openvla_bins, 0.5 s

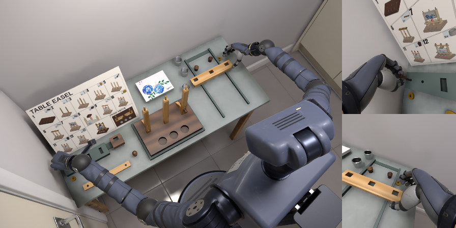R 300 -276 1564, -36 54 76, -50 -80 33, 62, tips 15 8 125, 21 85 125, 4 85 125, -13 86 121, -28 88 109. L -460 218 1332, -19 46 87, 89 45 -5, 5, tips 15 -35 124, 24 -58 125, 6 -54 125, -10 -41 57, -22 -41 52. Base. Camera 1405, 1 -39 -92

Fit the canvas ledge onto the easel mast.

128 128 128 128 128 128 166 128 128 128 128 128 128 128 128 128 128 128 128 128 128 128 164 117 124 114 107 184 0 129 126 127 128 128 128 128 128 128 128 127 127 128 128 128 128 128 128
